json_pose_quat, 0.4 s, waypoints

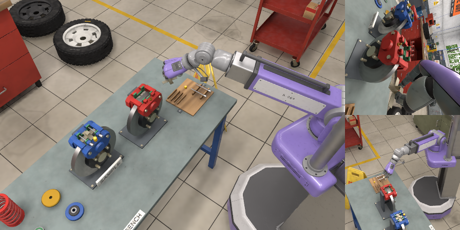R 568 436 280, 52 -11 -85, 19 98 -1, 0, tips 15 37 122, 18 60 122, 7 33 70, -8 28 66, -17 30 59. Base. Camera -232 889 1214, 52 -31 -79, -51 -86 0
{"arm": {"position": [0.568, 0.436, 0.280], "rotation": [0.275, 0.092, 0.957, -0.030], "gripper": 0.000, "thumb": [0.015, 0.037, 0.122], "index": [0.018, 0.060, 0.122], "middle": [0.007, 0.033, 0.070], "ring": [-0.008, 0.028, 0.066], "little": [-0.017, 0.030, 0.059]}, "base": [0.000, 0.000, 0.000]}

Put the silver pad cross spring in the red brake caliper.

{"arm": {"position": [0.561, 0.521, 0.310], "rotation": [0.271, -0.104, 0.956, 0.029], "thumb": [0.018, 0.055, 0.114], "index": [0.019, 0.042, 0.116], "ring": [-0.008, 0.028, 0.064], "little": [-0.016, 0.030, 0.060]}}
